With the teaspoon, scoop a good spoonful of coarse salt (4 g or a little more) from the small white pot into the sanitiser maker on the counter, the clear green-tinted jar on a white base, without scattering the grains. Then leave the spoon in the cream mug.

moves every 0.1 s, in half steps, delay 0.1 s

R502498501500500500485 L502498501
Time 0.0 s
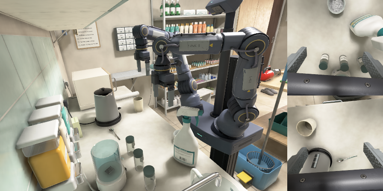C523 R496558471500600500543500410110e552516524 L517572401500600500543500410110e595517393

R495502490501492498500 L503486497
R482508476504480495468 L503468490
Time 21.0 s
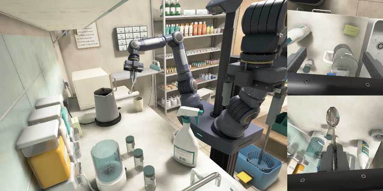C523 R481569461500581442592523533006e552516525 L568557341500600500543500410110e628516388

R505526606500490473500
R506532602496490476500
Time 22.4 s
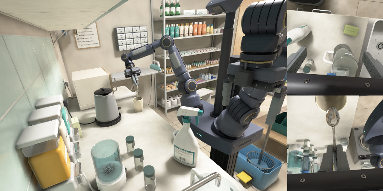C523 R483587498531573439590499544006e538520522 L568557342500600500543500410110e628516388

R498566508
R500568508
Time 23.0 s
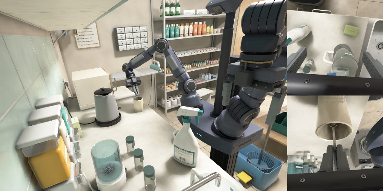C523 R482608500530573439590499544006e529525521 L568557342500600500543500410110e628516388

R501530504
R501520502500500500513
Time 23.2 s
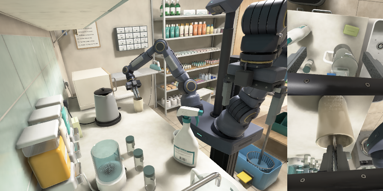C523 R482612500530574439590499544006e527526520 L568557342500600500543500410110e628517388

hold
R502502501
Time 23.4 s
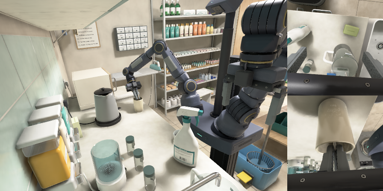C523 R481614500530573439590499544006e526526520 L568557342500600500543500410110e628517388

hold
hold
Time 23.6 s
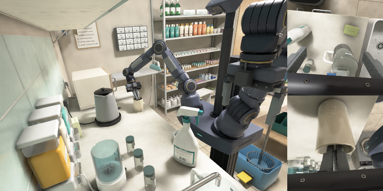C523 R481614500530574439590500544015e526526520 L568557342500600500543500410110e628517388

hold
hold
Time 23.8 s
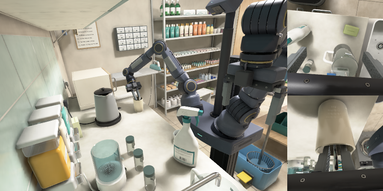C523 R481614500530574439590499544019e526526520 L568557342500600500543500410110e628517388

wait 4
R501500498
hold
R502498499
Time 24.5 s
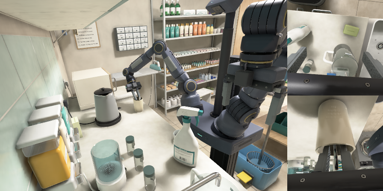C523 R481614500530574439590499544019e526526520 L568557342500600500543500410110e628517388

hold
hold
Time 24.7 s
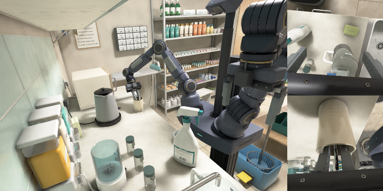C523 R481614500530574439590499544019e526526520 L568557341500600500543500410110e628517388

R498482506
R496460515500500500512
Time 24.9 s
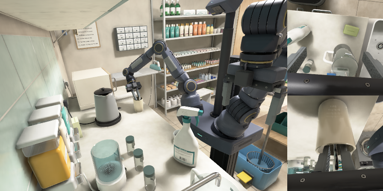C523 R481614500530574439590499544019e527526520 L568557342500600500543500410110e628517388

R491432524
R487412530500500500540
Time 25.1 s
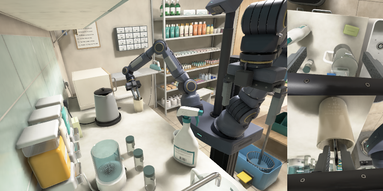C523 R480609502530574439590499544019e529525521 L568557342500600500543500410110e628517388

R486400533500500500540
R487404532498500499540
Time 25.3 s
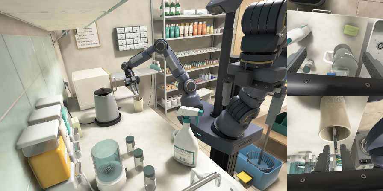C523 R479598505530574439590499544019e531524522 L568557342500600500543500410110e628517388

R488422526498498499540
R493444519500498500540
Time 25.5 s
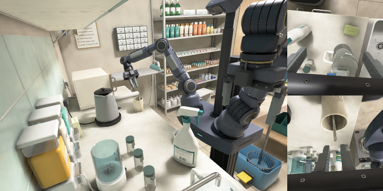C523 R477588509530574439590500544034e532524523 L568557342500600500543500410110e628517388

R497470510500500500540
R501488502500500500540
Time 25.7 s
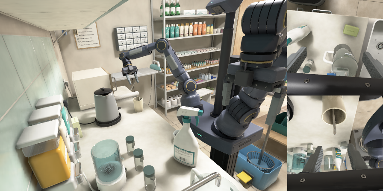C523 R476583510530574440590500544059e532524523 L568557342500600500543500410110e628517388

R502498501498500499540
R502498501498500499538
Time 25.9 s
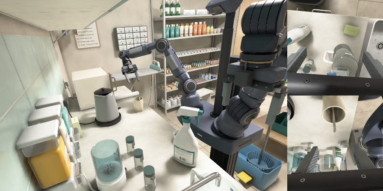C523 R476583510530574440590500544079e532524523 L568557342500600500543500410110e628517388

R502498501500500500500
hold
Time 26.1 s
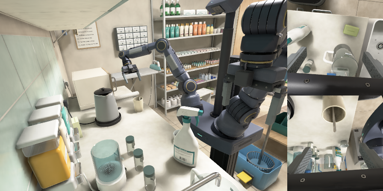C523 R476582511530573439590500544108e532524523 L568557342500600500543500410110e628517388

hold
R502500501
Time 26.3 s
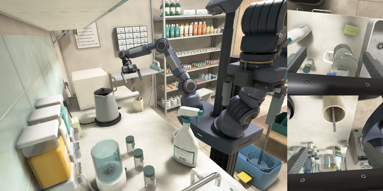C523 R476582510530573439590500544110e532524523 L568557342500600500543500410110e628517388

hold
hold
